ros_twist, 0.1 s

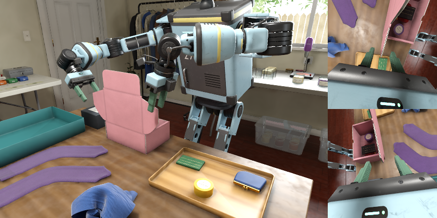R 587 -220 983, -7 71 -70, 99 11 1, 67. L 546 130 1012, 4 -27 -96, -99 -12 -1, 45. Base. Camera 1064 647 1277, -69 -64 -35, -68 74 -1

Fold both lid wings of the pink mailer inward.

right_twist: {linear: {x: -0.006, y: 0.050, z: -0.048}, angular: {x: 0.00, y: 0.00, z: 0.00}}
right_gripper: {position: 0.027}
left_twist: {linear: {x: 0.001, y: -0.024, z: -0.073}, angular: {x: 0.00, y: 0.00, z: 0.00}}
left_gripper: {position: 0.005}
cmd_vel: {linear: {x: 0.000, y: 0.000}, angular: {z: 0.00}}
